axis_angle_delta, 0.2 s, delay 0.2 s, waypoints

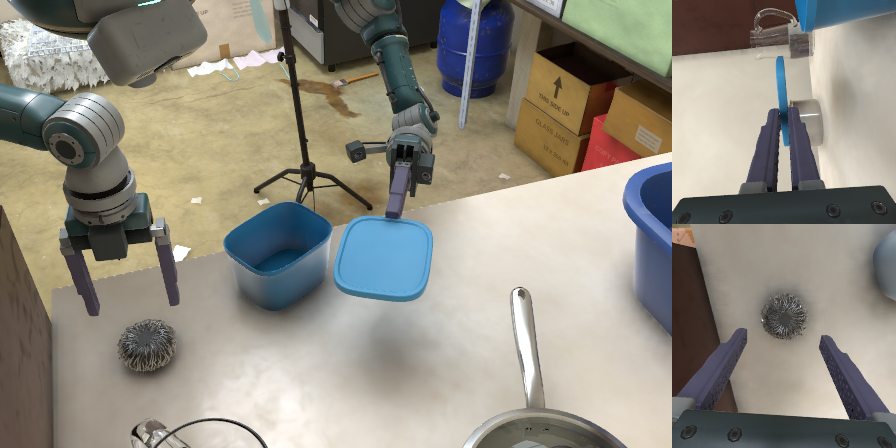R 412 -100 101, 0 0 -100, 27 96 0, 80. L 417 242 107, 79 -61 0, 0 0 -100, 9. Camera 1012 -114 667, -70 32 -64, 43 90 -1

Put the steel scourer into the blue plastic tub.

right position: 0.0 0.0 -1.1; rotation: -0.73 -0.33 0.60 0.2
left position: -0.1 -0.1 0.0; rotation: -0.23 -0.06 -0.97 0.3; gripper: 0.0
